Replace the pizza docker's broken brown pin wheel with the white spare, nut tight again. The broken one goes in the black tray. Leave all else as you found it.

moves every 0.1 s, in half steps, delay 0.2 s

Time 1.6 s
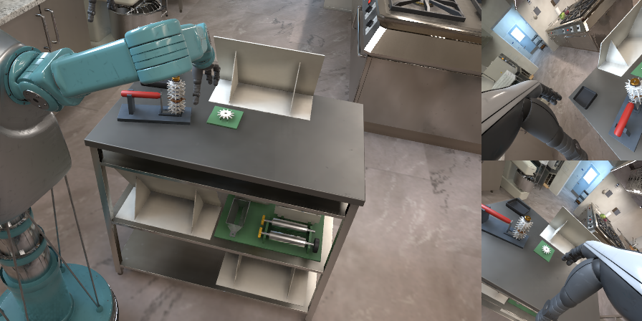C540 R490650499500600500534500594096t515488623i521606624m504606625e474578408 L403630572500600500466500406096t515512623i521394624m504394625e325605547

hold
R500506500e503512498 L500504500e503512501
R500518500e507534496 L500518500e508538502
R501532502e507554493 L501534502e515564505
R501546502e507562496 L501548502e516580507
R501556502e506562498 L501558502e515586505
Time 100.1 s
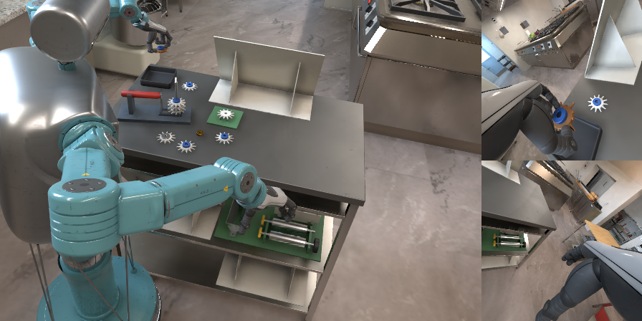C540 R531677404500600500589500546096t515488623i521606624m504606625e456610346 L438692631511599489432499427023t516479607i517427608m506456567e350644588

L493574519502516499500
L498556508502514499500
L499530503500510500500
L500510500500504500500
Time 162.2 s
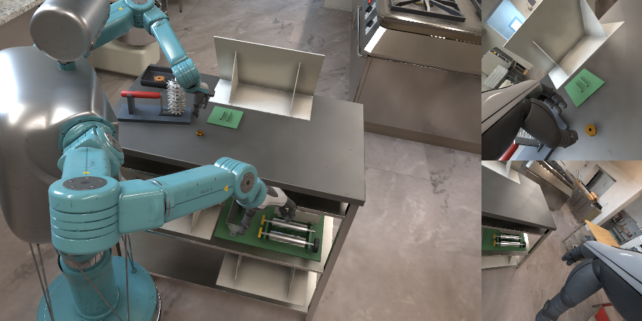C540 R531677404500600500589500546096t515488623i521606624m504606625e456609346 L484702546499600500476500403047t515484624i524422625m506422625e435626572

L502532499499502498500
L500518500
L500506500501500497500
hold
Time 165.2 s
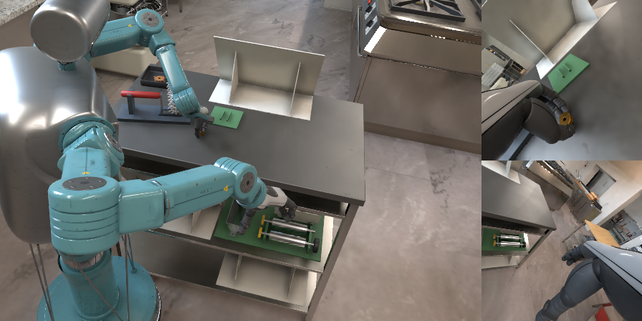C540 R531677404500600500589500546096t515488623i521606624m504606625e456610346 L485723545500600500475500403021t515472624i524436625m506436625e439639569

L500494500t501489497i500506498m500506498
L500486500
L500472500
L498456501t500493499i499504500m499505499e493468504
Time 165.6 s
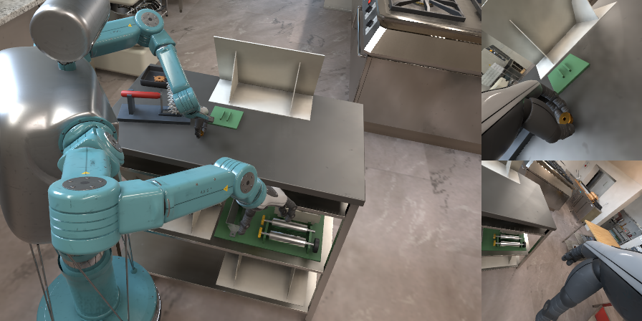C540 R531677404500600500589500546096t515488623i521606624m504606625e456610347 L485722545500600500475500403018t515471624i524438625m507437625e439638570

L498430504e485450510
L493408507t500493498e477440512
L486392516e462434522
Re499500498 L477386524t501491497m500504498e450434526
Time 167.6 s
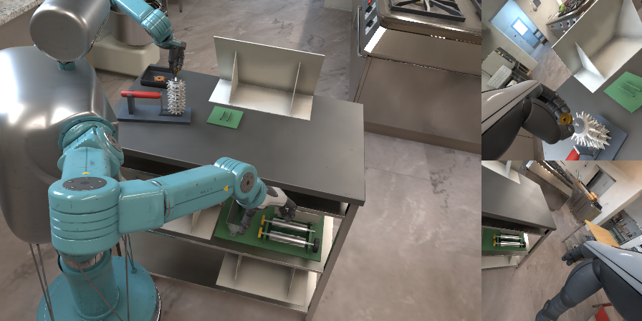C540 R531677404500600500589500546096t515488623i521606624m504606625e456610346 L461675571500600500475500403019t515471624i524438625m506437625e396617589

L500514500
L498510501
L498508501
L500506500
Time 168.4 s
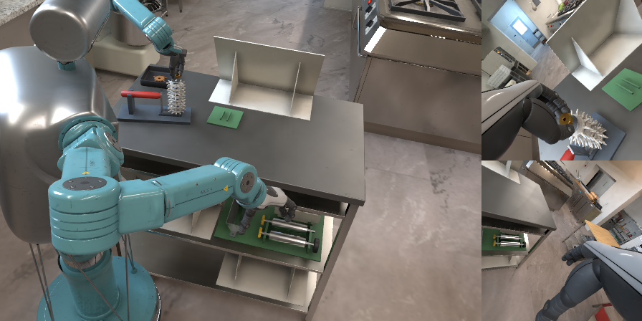C540 R531677404500600500589500546096t515488623i521606624m504606625e456610346 L461680571500600500475500403019t515471624i524438625m506437625e397619590

L500500500500460500500t501492498e536488487
L501500502498420501500e568482473
L503500501498402501500e574468463
L500500500501402502500t502490498i499504499m500505498e564462460
L497498499503402501500t502489498i499505499e555468460
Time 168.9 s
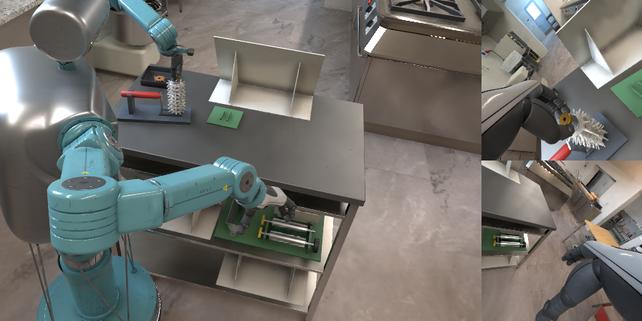C540 R531677404500600500589500546096t515488623i521606624m504606625e456610346 L461680571500600499511499401019t515471624i524438625m506437625e408615585

L498498501502408499500m499506498e544476465
L501500502500442500500
L500502500500478500500i499505498
L497504499t500489497
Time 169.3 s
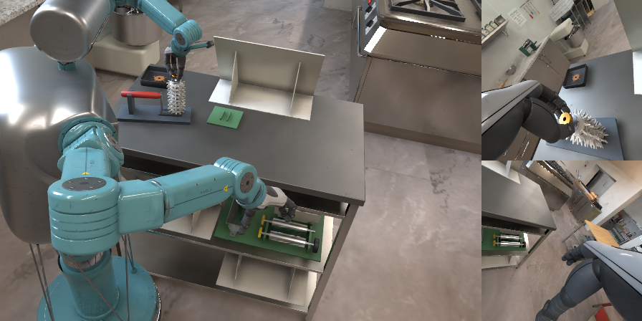C540 R531677404500600500589500546096t515488623i521606624m504606625e456610346 L461680571500600500571500429018t516471624i524438625m506437625e417610579

L500506500t500493498i499503499m500504499
L500508500
L500506500
L500504500t500492498
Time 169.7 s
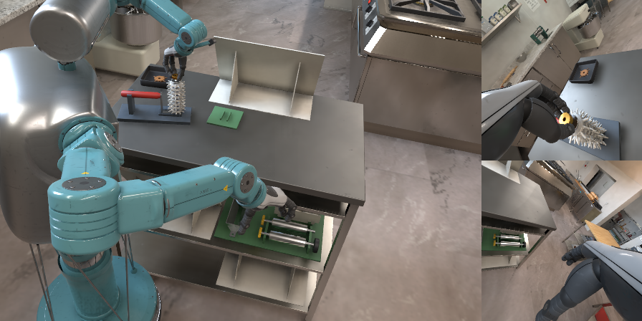C540 R531677404500600500589500546096t515488623i521606624m504606625e456610346 L461681571500600500574500432018t516471624i524438625m506437625e417611579

Lt500491498i500504499m500504498
Lt500489498
Lt500488497i499505499m500505498
hold
L498502501500524500500
L500502500500568500500e473490510
L500504500500602500500
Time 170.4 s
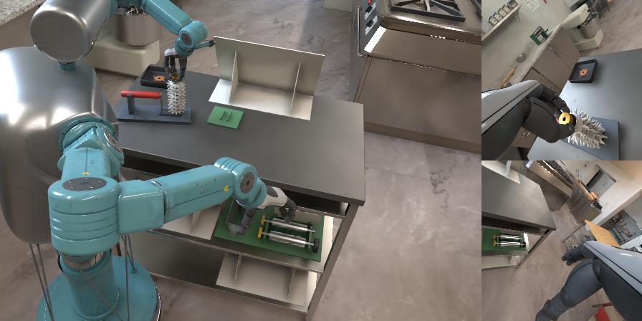C540 R531677404500600500589500546096t515488623i521606624m504606625e456610346 L461682571500600500572500431018t515471624i524438625m506438625e417611579

L500502500500614500500e436494526
L500502500498616501500
L501504497498616501500
L501504497500616500500e392558549
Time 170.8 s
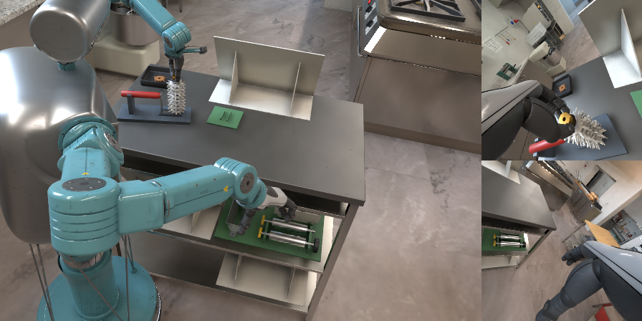C540 R531677404500600500589500546096t515488623i521606624m504606625e456610346 L461682571500600500510500401018t515471624i523438626m506438625e404609584

L499502498500616500500e384582545
L500502500500614500500
L500502500499612498500
L499502498499606498500
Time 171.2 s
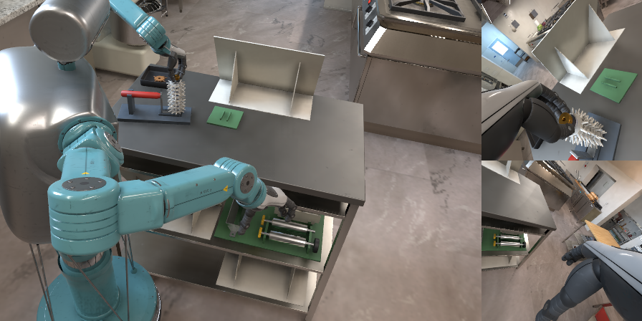C540 R531677404500600500589500546096t515488623i521606624m504606625e456610346 L461682571499600500434499425018t515471624i523438626m506438625e381623593

L500502500499600498500
L500502500499594498500e460520497
L500502500499592498500
L500502500499592498500e505512504
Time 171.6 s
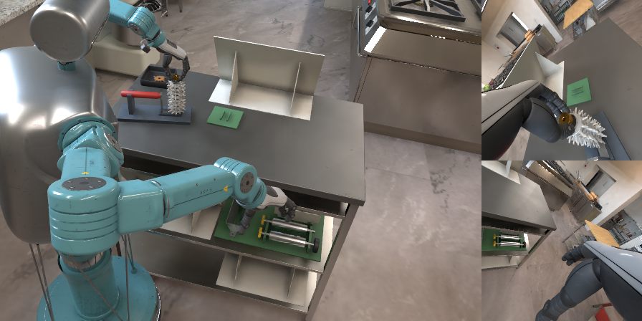C540 R531677404500600500589500546096t515488623i521606624m504606625e456610346 L461682571499600500401499490018t515471624i523438626m506438625e368631593

L500502500500594500500e527516509
L498502501500598500500
L500502500498604501500
L500502500498610501500
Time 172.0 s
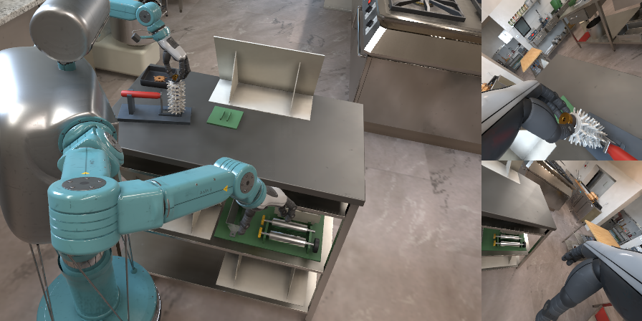C540 R531677404500600500589500546096t515488623i521606624m504606625e456610346 L461682571500600501416499554018t515471624i523438626m506438625e373633594

L499502498498614501500
L499502498498614501500
L500502500500614500500
L500502500501616502500e601490477
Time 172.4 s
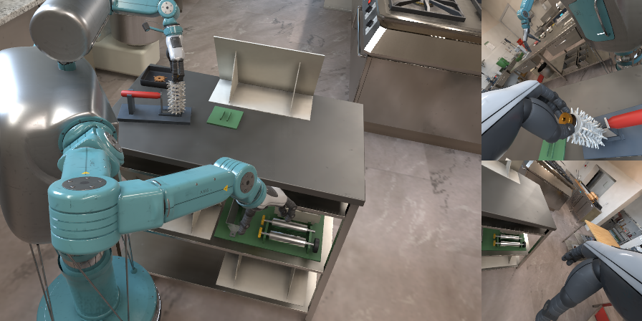C540 R531677404500600500589500546096t515488623i521606624m504606625e456610347 L461682571500600500479500598018t515471624i523438626m506438625e391632594

L500502500501616502500e595484471
L500502500501614502500
L500502500501614502500e567476467
L500502500503616501500e556456465
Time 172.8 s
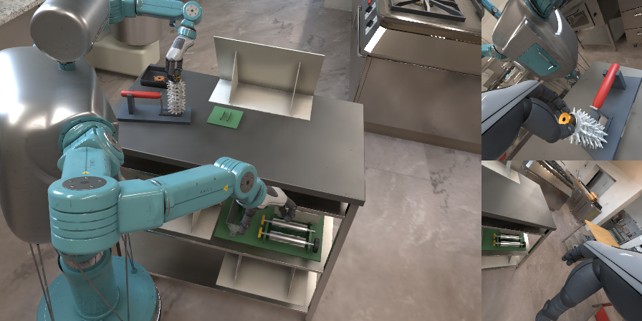C540 R531678404500600500589500546096t515488623i521606624m504606625e456610347 L461682571501600499558500582018t515471624i523438626m506438625e410631589

L498502501503602501500
L498502501501560502500e519480486
hold
hold
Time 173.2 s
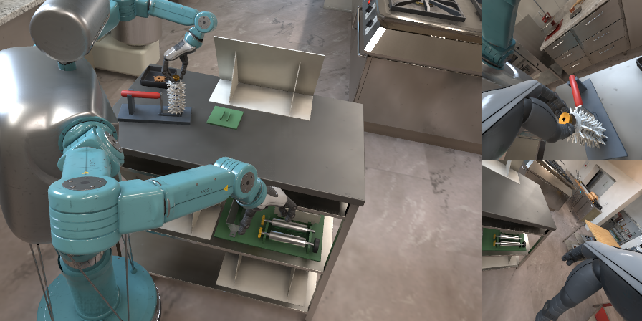C540 R531677403500600500589500546096t515488623i521606624m504606625e456610346 L461682571501600499598499521018t515471624i523438626m506438625e418624584

hold
L500500500t499490497m500504498
L500500500501496502500t500495499i500502499m500502499
L500500500501488502500t500501500i500499500m500499500
L500500500500476500500
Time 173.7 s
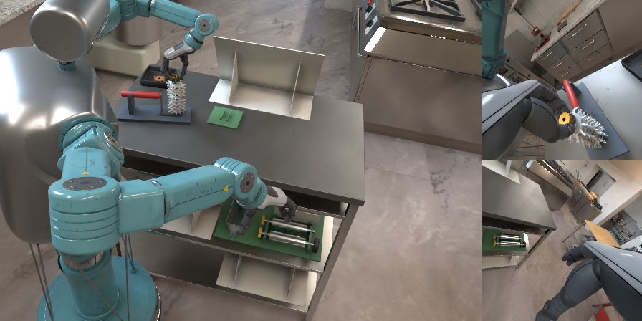C540 R531677404500600500589500546096t515488623i521606624m504606625e456610346 L461682571500600500598500519018t515471624i523438625m506437625e419624583

L500500500502440499500t500502500i500498500m500498500
L502500499502402499500t500502500i500497500m500498500e463506521
L502500499500382500500t500504500i500496500m500496500
L501500502499378498500t500504500i500491500m500494500
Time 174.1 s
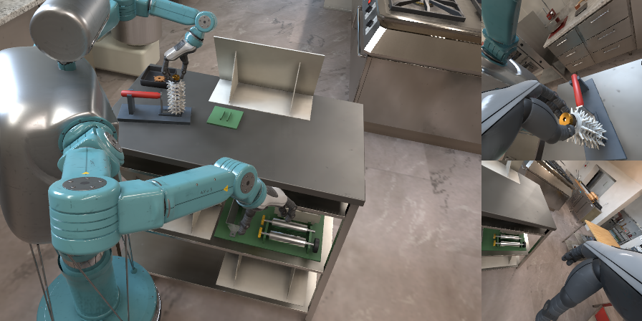C540 R531677404500600500589500546096t515488623i521606624m504606625e456610346 L461682571500600501582500557023t515474624i524436625m506435625e415625586

Re499500498 L498500501499380498500i500494500e411504532
L498498501499380498500
L498498501500378500500
L498500501499380498500e388508514
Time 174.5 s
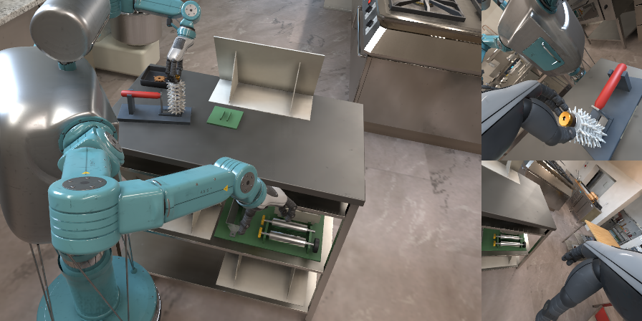C540 R531677404500600500589500546096t515488623i521606624m504606625e456610346 L461682571500600501509499600033t515477624i524429626m506430625e397626592

L497500499499384498500
L499500498499388498500
L501498497499398498500
L501498497499408498500e442508494
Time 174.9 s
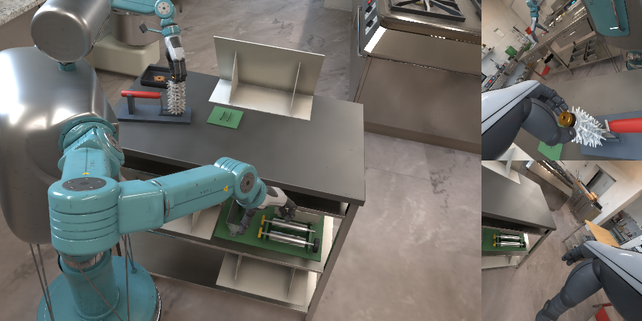C540 R531677404500600500589500546096t515488623i521606624m504606625e456610346 L460682571499600501431499573033t515477624i524429626m506429625e376629594

L499500498499412498500
L499500498499412498500e476518499
L501500497500410500500e498520504
L500500500500406500500
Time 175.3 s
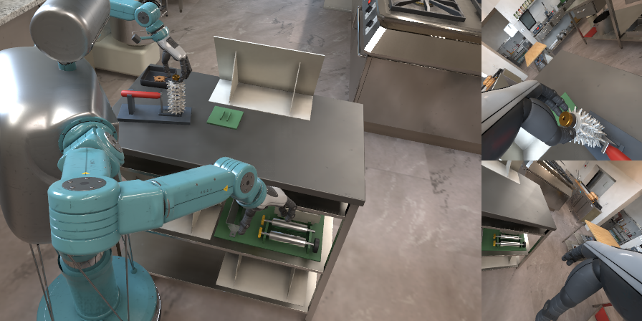C540 R531677404500600500589500546096t515488623i521606624m504606625e456610346 L460682571499600500401499516033t515477624i524429626m506429625e367631593

L503498501502402499500
L503498501502396499500
L503500501500388500500
L503500501500382500500
